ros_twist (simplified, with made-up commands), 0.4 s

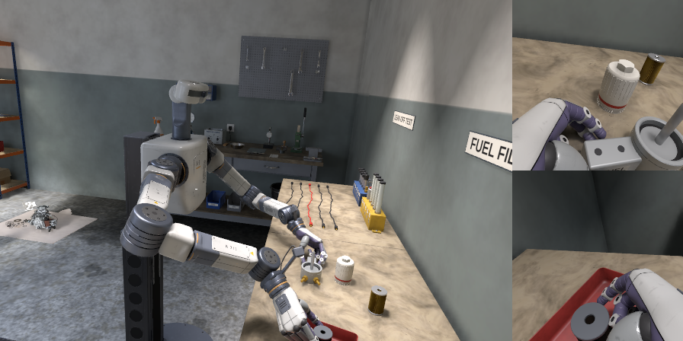R 609 -511 943, 74 6 -67, 7 -100 0, 44, tips 15 6 125, 14 87 125, 6 44 72, -10 41 63, -21 39 57. L 596 -81 900, 0 -76 -64, -100 0 0, 42, tips 15 -18 124, 24 -75 126, 6 -75 125, -10 -40 66, -22 -39 60. Base. Camera 515 -1205 1531, -13 96 -26, 99 15 7

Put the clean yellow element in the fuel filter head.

right_twist: {linear: {x: 0.005, y: 0.044, z: 0.116}, angular: {x: 0.00, y: 0.00, z: 0.09}}
right_gripper: {position: 0.044}
right_thumb: {thumb_x: 0.000, thumb_y: 0.000, thumb_z: 0.000}
right_index: {index_x: 0.000, index_y: 0.000, index_z: 0.000}
right_middle: {middle_x: 0.000, middle_y: 0.000, middle_z: 0.000}
right_ring: {ring_x: 0.000, ring_y: 0.000, ring_z: 0.003}
right_little: {little_x: 0.001, little_y: -0.002, little_z: 0.003}
left_twist: {linear: {x: 0.000, y: 0.000, z: 0.000}, angular: {x: 0.00, y: 0.00, z: 0.00}}
left_gripper: {position: 0.041}
left_thumb: {thumb_x: 0.000, thumb_y: 0.000, thumb_z: 0.000}
left_index: {index_x: 0.000, index_y: 0.000, index_z: 0.000}
left_middle: {middle_x: 0.000, middle_y: 0.000, middle_z: 0.000}
left_ring: {ring_x: 0.000, ring_y: 0.000, ring_z: 0.000}
left_little: {little_x: 0.000, little_y: 0.000, little_z: 0.000}
cmd_vel: {linear: {x: 0.000, y: 0.000}, angular: {z: 0.000}}
